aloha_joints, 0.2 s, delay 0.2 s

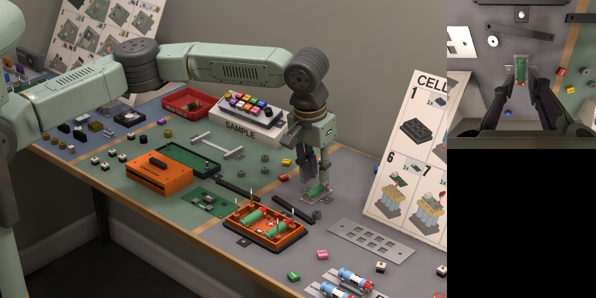R joints 20 96 87 73 93 93 106, 598 -526 52, 13 -5 -99, 33 94 0, 28. Torso joints 564. Base. Camera -648 -953 856, 78 40 -49, 43 -90 -5
[0.347, 1.674, 1.510, 1.274, 1.625, 1.618, 1.858, 0.23, 0.564, 0.000, 0.000, 0.000]

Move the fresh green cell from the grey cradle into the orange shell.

[0.343, 1.645, 1.534, 1.284, 1.646, 1.586, 1.851, 0.23, 0.564, 0.000, 0.000, 0.000]
